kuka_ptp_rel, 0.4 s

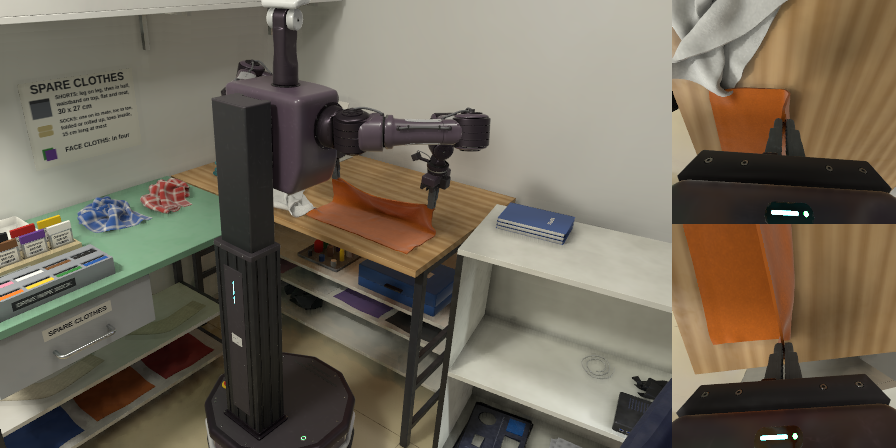R joints 96 57 -107 105 -71 1 46, 480 -245 922, 8 10 -99, 100 4 8, 3. L joints 98 46 -109 109 -68 -1 64, 467 164 921, 9 -9 -99, 100 3 9, 5. Torso joints 750. Base. Camera -1022 -1108 1661, 69 58 -43, 66 -76 2

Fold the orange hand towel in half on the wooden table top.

R: PTP_REL {A1 -0.80, A2 11.83, A3 0.86, A4 13.49, A5 4.40, A6 -5.37, A7 0.01}
R: GRIP(0.0)
L: PTP_REL {A1 0.39, A2 8.46, A3 -0.63, A4 13.53, A5 3.59, A6 -7.64, A7 2.99}
L: GRIP(6.4)
SET_torso({t1 -3.4})
